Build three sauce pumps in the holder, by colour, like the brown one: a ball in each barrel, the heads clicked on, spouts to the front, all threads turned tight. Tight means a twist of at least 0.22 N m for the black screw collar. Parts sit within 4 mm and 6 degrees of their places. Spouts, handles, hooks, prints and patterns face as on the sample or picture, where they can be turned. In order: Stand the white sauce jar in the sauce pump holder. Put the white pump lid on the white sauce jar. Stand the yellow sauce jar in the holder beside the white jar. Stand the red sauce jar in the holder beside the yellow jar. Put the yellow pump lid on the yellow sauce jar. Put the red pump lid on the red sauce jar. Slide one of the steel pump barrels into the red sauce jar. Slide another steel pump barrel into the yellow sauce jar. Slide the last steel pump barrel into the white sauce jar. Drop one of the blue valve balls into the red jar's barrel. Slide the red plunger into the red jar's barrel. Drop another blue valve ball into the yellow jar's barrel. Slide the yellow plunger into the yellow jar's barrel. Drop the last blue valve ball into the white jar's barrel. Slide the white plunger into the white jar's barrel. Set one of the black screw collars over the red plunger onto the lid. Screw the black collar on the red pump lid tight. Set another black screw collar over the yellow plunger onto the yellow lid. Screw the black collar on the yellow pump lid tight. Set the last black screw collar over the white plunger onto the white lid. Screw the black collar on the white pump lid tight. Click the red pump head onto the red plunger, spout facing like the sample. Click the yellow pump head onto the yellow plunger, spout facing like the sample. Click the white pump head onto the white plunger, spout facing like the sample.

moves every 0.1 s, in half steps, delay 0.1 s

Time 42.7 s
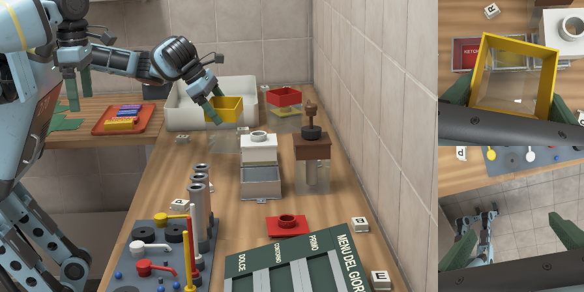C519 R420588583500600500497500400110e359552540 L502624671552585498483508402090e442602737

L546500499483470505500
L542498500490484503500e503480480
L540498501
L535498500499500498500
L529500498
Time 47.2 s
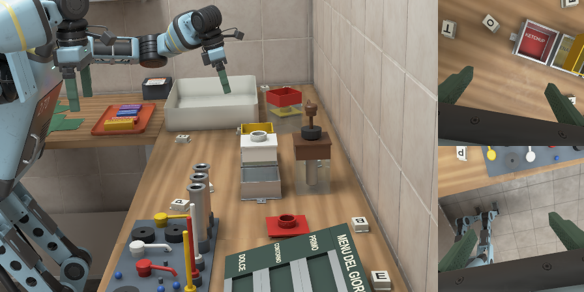C519 R420588583500600500497500400110e359552540 L499614722518598501508499400110e440591772

L457474596498492521500e468444584
L460474593499494519500e465444574
L462474586499494517500e464446564
L471480565500496515500e470458546
L481488543501496510500e481470526
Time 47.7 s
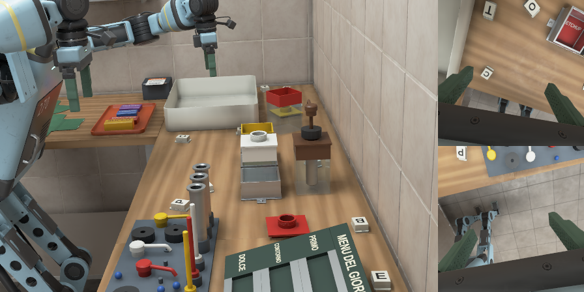C519 R420587583500600500497500400110e359552540 L488607745502600500514500401110e431577791

L492494521e489484513
hold
hold
hold
hold
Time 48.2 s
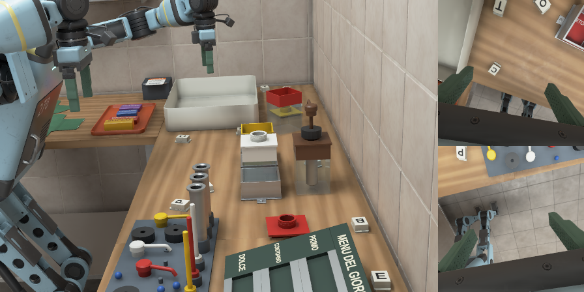C519 R420587583500600500497500400110e359552540 L487606748500600500515500401110e430574793

hold
B503501500
B512506500
B525512500
B537518500
B546522500
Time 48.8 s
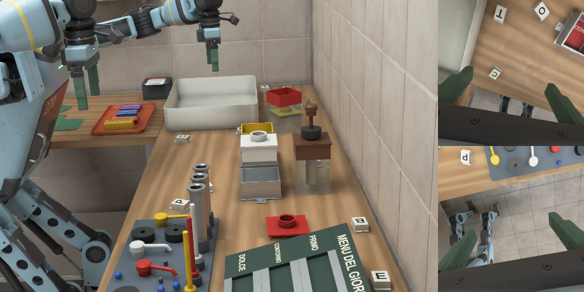C519 R429587587500600500497500400110e369552545 L496606752500600501515500401110e439574797

B552525500
B554526501
B552525501
B547523500
B539519500
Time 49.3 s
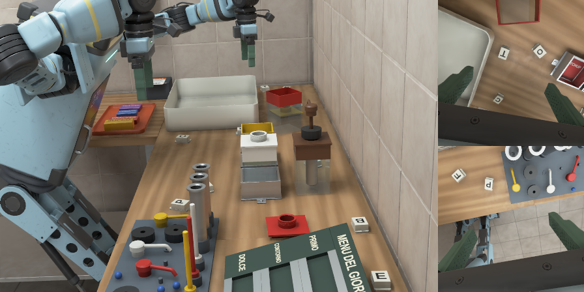C519 R460588601500600500497500400110e398552558 L526606765500600500515500401110e468575810

B528513500
L493496498 B516508500
hold
hold
hold
